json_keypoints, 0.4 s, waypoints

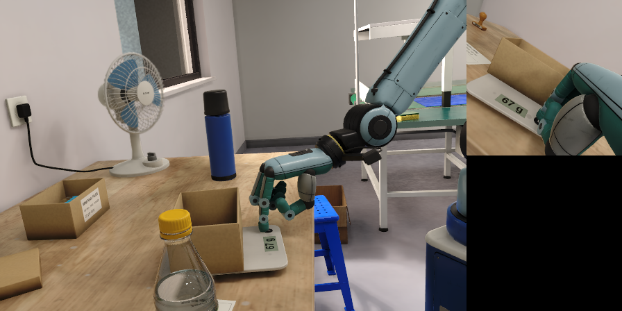R 348 501 757, 5 43 -90, 31 85 42, 0, tips 26 52 96, 19 64 150, 7 52 89, -12 48 79, -26 46 71. Camera -254 818 1062, 89 -38 -24, -42 -90 -10
{"arm": {"points": [342.4, 449.4, 865.4, 344.8, 492.6, 753.0, 351.1, 509.6, 761.5], "thumb": [25.6, 51.9, 95.7], "index": [19.3, 63.9, 149.6], "middle": [6.9, 51.7, 88.9], "ring": [-12.0, 48.3, 78.9], "little": [-26.2, 46.2, 70.8]}}

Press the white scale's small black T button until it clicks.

{"arm": {"points": [342.1, 450.5, 866.0, 344.6, 492.2, 753.1, 350.9, 509.3, 761.4], "thumb": [25.9, 51.8, 95.3], "index": [18.4, 50.4, 145.5], "middle": [6.9, 51.7, 89.0], "ring": [-12.0, 48.3, 78.8], "little": [-26.0, 46.0, 71.2]}}
